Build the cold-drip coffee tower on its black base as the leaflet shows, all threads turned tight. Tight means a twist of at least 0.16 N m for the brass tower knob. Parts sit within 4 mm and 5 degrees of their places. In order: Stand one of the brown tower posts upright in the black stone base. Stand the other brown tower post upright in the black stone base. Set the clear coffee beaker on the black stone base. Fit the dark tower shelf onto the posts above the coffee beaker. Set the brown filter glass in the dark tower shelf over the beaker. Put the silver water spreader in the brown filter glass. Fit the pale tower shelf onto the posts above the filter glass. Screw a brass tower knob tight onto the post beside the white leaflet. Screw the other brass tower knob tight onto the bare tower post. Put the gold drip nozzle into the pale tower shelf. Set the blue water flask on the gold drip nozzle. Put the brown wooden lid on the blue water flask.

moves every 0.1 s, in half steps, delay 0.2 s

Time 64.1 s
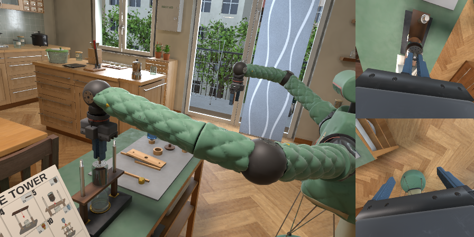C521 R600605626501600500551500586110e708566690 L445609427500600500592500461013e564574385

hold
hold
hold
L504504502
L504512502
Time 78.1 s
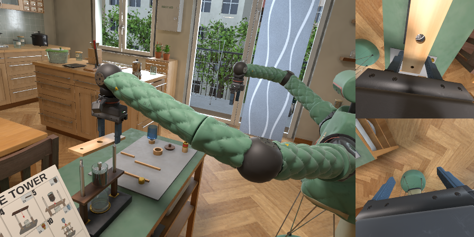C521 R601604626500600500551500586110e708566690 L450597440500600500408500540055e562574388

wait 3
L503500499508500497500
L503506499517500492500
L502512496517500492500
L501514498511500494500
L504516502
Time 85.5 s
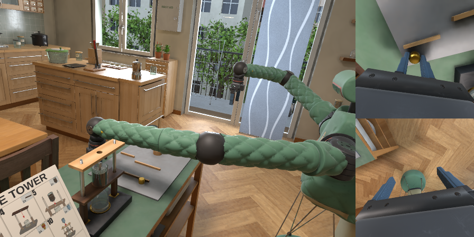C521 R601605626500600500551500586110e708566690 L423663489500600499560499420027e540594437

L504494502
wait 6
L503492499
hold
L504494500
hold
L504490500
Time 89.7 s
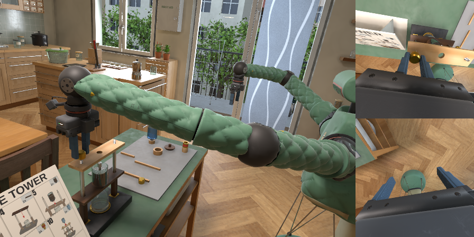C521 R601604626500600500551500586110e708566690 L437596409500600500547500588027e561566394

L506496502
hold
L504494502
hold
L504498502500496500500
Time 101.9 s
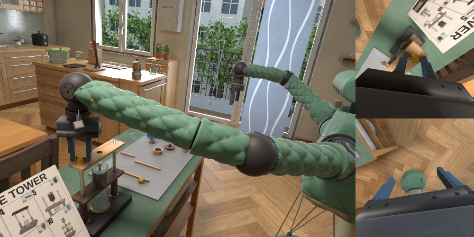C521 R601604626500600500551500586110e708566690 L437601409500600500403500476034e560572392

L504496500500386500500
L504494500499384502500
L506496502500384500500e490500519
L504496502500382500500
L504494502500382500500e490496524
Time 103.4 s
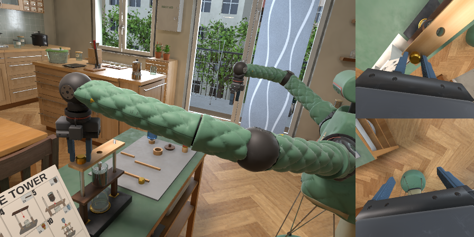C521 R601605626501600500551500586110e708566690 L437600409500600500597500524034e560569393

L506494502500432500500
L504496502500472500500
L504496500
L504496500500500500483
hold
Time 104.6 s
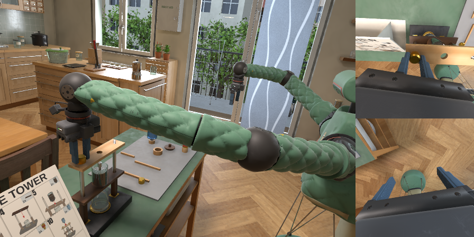C521 R601605626501600500551500586110e708566690 L437600409500600500556500583027e561569393

L504496500500616500500e488506519
L504496500500616500500
L504496502500616500500
L504496502500616500500e487506521
L504496502500618500500
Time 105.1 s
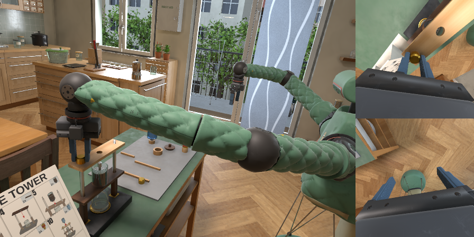C521 R601604626500600500551500586110e708566690 L437600409500600500600500503027e561569392

L504496502500614500500
L504496500500614500500e487502521
L504496500500616500500
L504496502500618500500
L504496502498614499500e486506522
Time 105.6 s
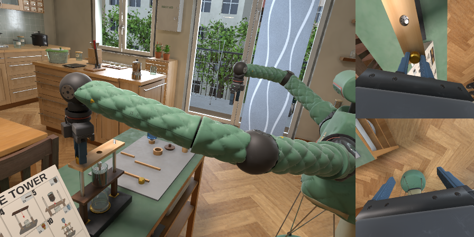C521 R601605626501600500551500586110e708566690 L437601409500600500553500415027e560571392

L504496502498618499500
L504496500500616500500
L504496500500618500500e487504521
L504496500500618500500
L504496502498616499500
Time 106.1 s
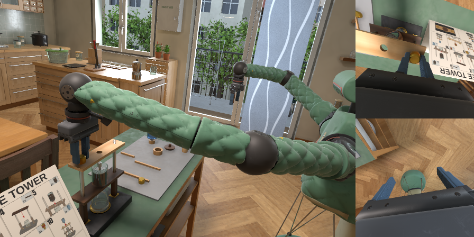C521 R601605626501600500551500586110e708566690 L437601409500600500453500412027e560572392

L504496502500616500500e489502521
L504496502500616500500
L504496500500618500500
L504496502500616500500e489504521
L504496502500616500500
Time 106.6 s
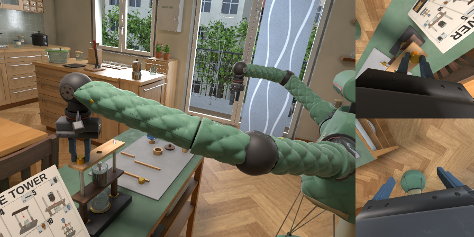C521 R601604626500600500551500586110e708566690 L437601409500600500400500497027e560572392

L504496502500616500500
L504496500500618500500e488504519
L504496500500610500510
L504496500500570500508
hold
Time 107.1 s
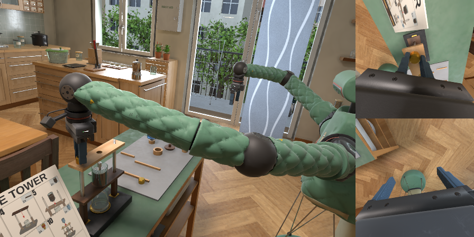C521 R601604626501600500551500586110e708566690 L436601409500600500447500585027e560573392

hold
L506494502500492500500
L506494502499454502500
L504494500499412502500e490496519
L504496500500388500500
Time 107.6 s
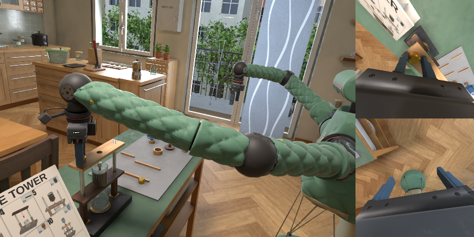C521 R601605626501600500551500586110e708566690 L437601409500600500474500597035e560573392

L504494500500382500500
L504496502500382500500e486498522
L502496501500384500500
L504494502500386500500
L506496502500384500500e489500521
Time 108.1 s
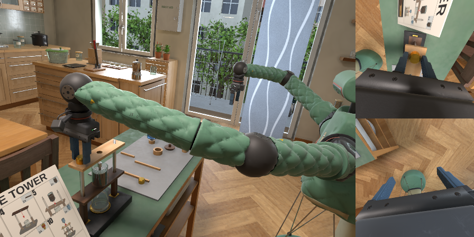C521 R601604626501600500551500586110e708566690 L437601409500600500407500536035e560572392

L504496502499384502500
L504494502499384502500e489496521
L504496500500384500500
L504494500500386500500
L504496500500384500500e489498521
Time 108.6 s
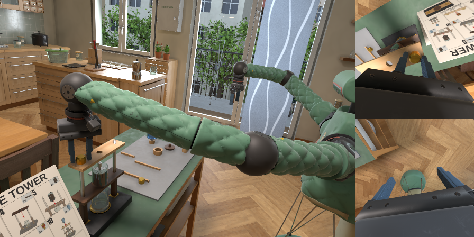C521 R601605626500600500551500586110e708566690 L437601409500600500422500438035e560572392

L504496502500382500500
L504494502500382500500
L506496502500386500500e491500520
L504496500499386502500
L504494500499384502500
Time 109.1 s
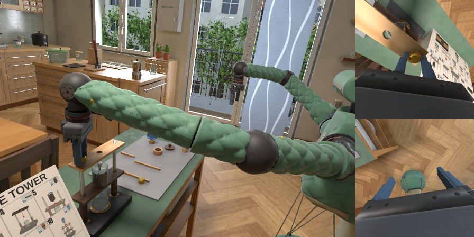C521 R601604626500600500551500586110e708566690 L437601409501600500515500401035e560571393

L504496500502386501500e487498521
L504496502502382501500
L504494502499382502500
L504496502500386500500e491496522
L504496500500386500500
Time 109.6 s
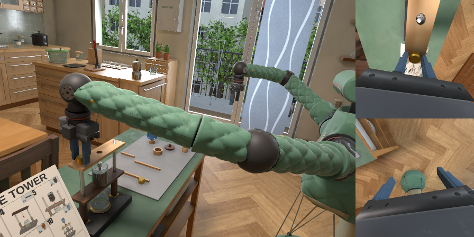C521 R601604626501600500551500586110e708566690 L437601409500600500593500463035e560570392

L504494500500384500500
L504496500499382502500
L504496502499392502500e490498519
L504494502500432500500
L504494502500474500500
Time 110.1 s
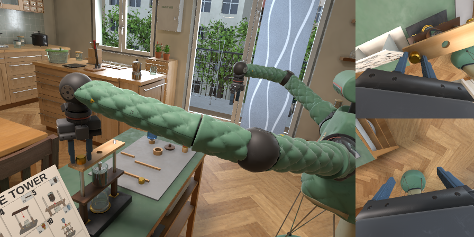C521 R601605626500600500551500586110e708566690 L437601409500600500579500562035e561570392

hold
L504496500500500500483
hold
hold
hold
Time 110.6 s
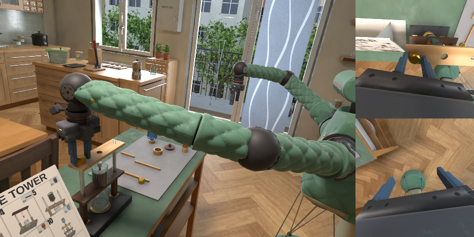C521 R601605626501600500551500586110e708566690 L437601409500600500556500583035e561569393

hold
hold
L504496500500546500500
L504496502500592500500
L504496502500616500500e487506521
L504496502500618500500
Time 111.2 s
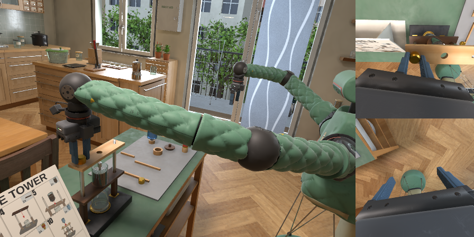C521 R601605626501600500551500586110e708566690 L437601409500600500565500576027e561569393

L504496500500618500500e488504519
L504496500500618500500
L504496502500614500500e487504521
L504496502500616500500
L504496502500616500500
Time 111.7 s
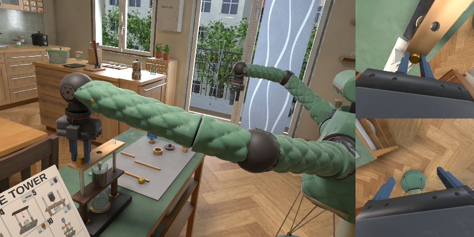C521 R601604626501600500551500586110e708566690 L437601409500600500598500482027e560570392

L504496500500618500500e484502522
L504496502500616500500
L506496502500618500500
L504496502498618499500e486506522
L504496500500616500500
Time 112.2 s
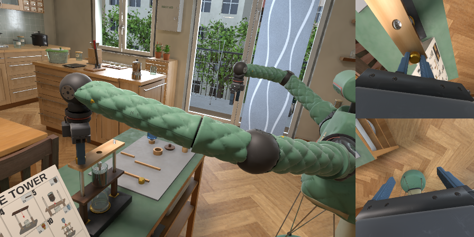C521 R601605626500600500551500586110e708566690 L437601409500600500534500406027e560571392

L504496500500616500500
L504496500500618500500e487504521
L504496502498614499500
L504496502500616500500
L504496502500616500500e489500521
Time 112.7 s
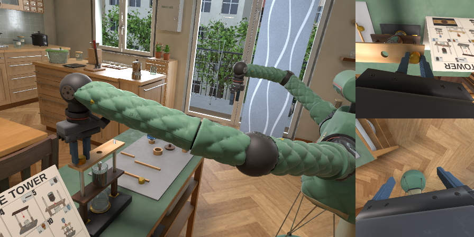C521 R601605626501600500551500586110e708566690 L437601409500600500436500423027e560572392

L504496502500616500500
L504496502500618500500
L504496500500618500500
L504496500500614500500e490500519
L504496500500618500500
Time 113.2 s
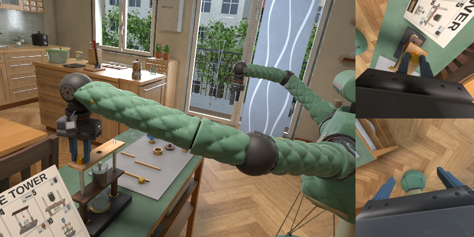C521 R601605626500600500551500586110e708566690 L437601409500600500402500518027e560572392

L504496502500616500500
L504496502500610500510
L504496502500570500508e489500521
hold
hold
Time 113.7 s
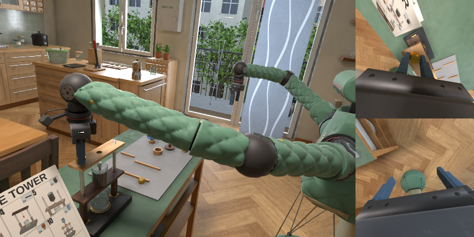C521 R601605626500600500551500586110e708566690 L437601409500600500464500593032e560573392

L504494500500492500500
L504496500500456500500
L504496502500416500500
L504496502500392500500e489500521
L504494502499388502500
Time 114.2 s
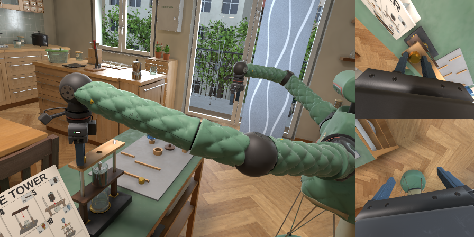C521 R601604626500600500551500586110e708566690 L437601409500600500464500593035e560573392

L504494500499390502500
L504496500500390500500e489498521
L504496500500390500500
L504494502500388500500
L504496502500390500500e488502523
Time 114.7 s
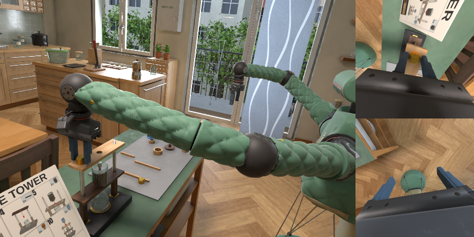C521 R601604626500600500551500586110e708566690 L437601409500600500403500523035e560573392

L504496502500390500500
L506494502500388500500e489496521
L506496501500388500500
L504494500500388500500
L504496500500388500500e488496523
